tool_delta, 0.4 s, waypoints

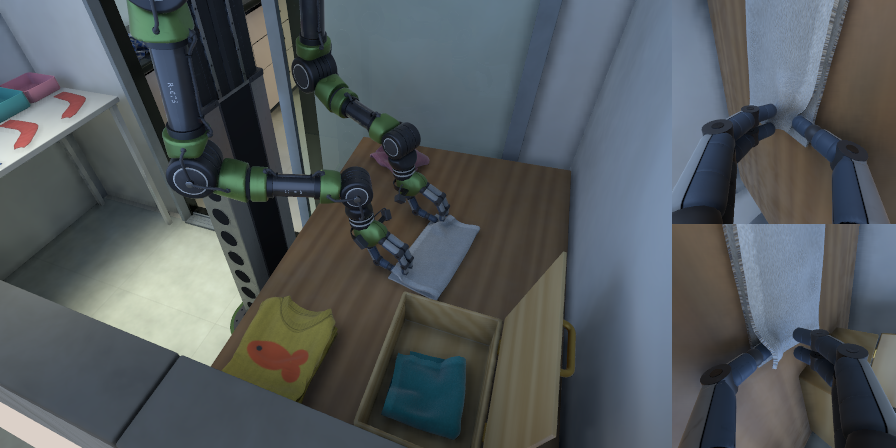R 99 783 650, 61 67 -42, 56 -74 -37, 19, tips 0 -18 146, 12 18 147, -12 18 147. L 219 782 825, 62 67 -42, -55 75 37, 17, tips 0 18 145, 12 -16 147, -12 -17 146. Base. Camera 813, -5 69 72, 100 7 0

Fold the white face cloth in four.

R500503500500500500508t500495500i500502500m500502500 L500497500500500500507t500504500i500497500m500497500 B500500500
